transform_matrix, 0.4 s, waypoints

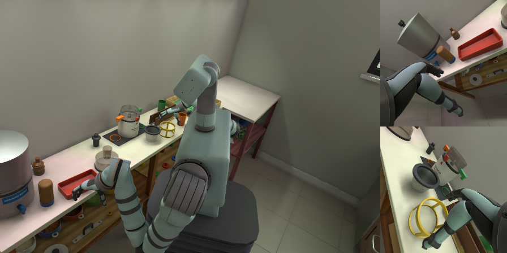R 246 -583 83, 3 0 -100, 99 10 3, 81, tips 13 -19 99, 17 97 99, 4 98 101. L 379 140 125, 0 0 -100, -100 0 0, 81, tips 13 10 103, 18 -89 104, 3 -89 105. Base. Camera 75 776 883, 3 -86 -50, -97 -14 19
right matrix: -0.098 0.995 0.031 0.246 0.995 0.098 0.005 -0.583 0.001 0.031 -1.000 0.083; gripper: 0.081; thumb: 0.013 -0.019 0.099; index: 0.017 0.097 0.099; middle: 0.004 0.098 0.101
left matrix: 0.000 -1.000 -0.001 0.379 -1.000 0.000 0.004 0.140 -0.004 0.001 -1.000 0.125; gripper: 0.081; thumb: 0.013 0.010 0.103; index: 0.018 -0.089 0.104; middle: 0.003 -0.089 0.105
base: 0.000 0.000 0.000

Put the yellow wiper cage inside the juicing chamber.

right matrix: -0.098 0.995 0.021 0.249 0.995 0.098 0.009 -0.582 0.007 0.022 -1.000 0.054; thumb: 0.013 -0.018 0.099; middle: 0.004 0.098 0.100
left matrix: 0.000 -1.000 -0.002 0.379 -1.000 0.000 0.004 0.140 -0.004 0.002 -1.000 0.125
